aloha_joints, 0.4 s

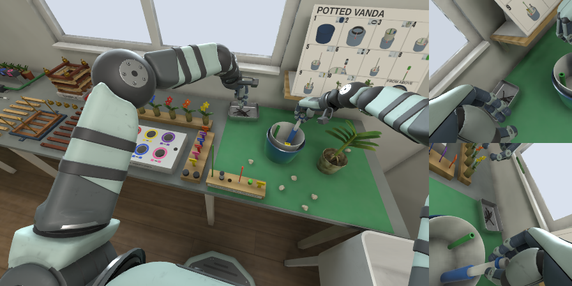R joints 120 16 19 62 -6 -32 -53, 681 -179 986, 9 -4 -100, 70 71 4, 6, tips 12 28 104, 19 46 105, 4 46 105, -8 36 47. L joints 123 5 40 62 29 -28 -17, 658 48 1030, -13 -20 -97, -98 15 11, 14, tips 13 -26 104, 20 -52 106, 6 -53 105, -8 -34 56. Torso joints 719. Base. Head 15 51. Camera 129 18 1445, 60 16 -78, 25 -97 0
[2.147, 0.086, 0.691, 1.090, 0.514, -0.497, -0.302, 0.17, 0.013, -0.026, 0.104, 0.020, -0.052, 0.106, 0.006, -0.053, 0.105, -0.008, -0.034, 0.056, 2.100, 0.284, 0.323, 1.090, -0.100, -0.557, -0.933, 0.07, 0.012, 0.028, 0.104, 0.019, 0.046, 0.105, 0.004, 0.046, 0.105, -0.008, 0.036, 0.047, 0.719, 0.000, 0.000, 0.000, 0.255, 0.895]

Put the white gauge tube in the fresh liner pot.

[2.149, 0.087, 0.692, 1.092, 0.514, -0.495, -0.302, 0.17, 0.013, -0.026, 0.105, 0.020, -0.052, 0.106, 0.006, -0.052, 0.105, -0.008, -0.034, 0.055, 2.010, 0.286, 0.319, 1.079, -0.136, -0.486, -0.960, 0.00, 0.012, 0.039, 0.101, 0.019, 0.041, 0.104, 0.004, 0.039, 0.102, -0.008, 0.035, 0.048, 0.719, 0.000, 0.000, 0.000, 0.254, 0.895]
